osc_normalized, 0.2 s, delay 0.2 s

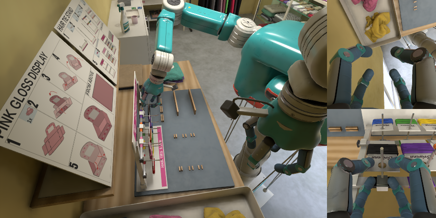R 481 -352 287, 27 -17 -95, 94 27 22, 34, tips 0 -24 123, 23 0 123, 0 24 123, -23 0 123. L 503 142 552, 0 0 -100, 0 -100 0, 42, tips 0 28 123, 28 0 123, 0 -28 123, -28 0 123. Base. Camera 750 185 861, -37 -58 -72, -82 57 -3

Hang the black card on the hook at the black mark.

[0.012, 0.015, 0.141, -0.087, -0.171, 0.003, 0.46, 0.000, 0.000, 0.000, 0.000, 0.000, 0.000, 0.000, 0.000, 0.000, 0.000, 0.000, 0.000, 0.000, 0.000, 0.000, 0.000, 0.000, 0.000, 0.33, 0.000, 0.000, 0.000, 0.000, 0.000, 0.000, 0.000, 0.000, 0.000, 0.000, 0.000, 0.000, 0.000, 0.000, 0.000]
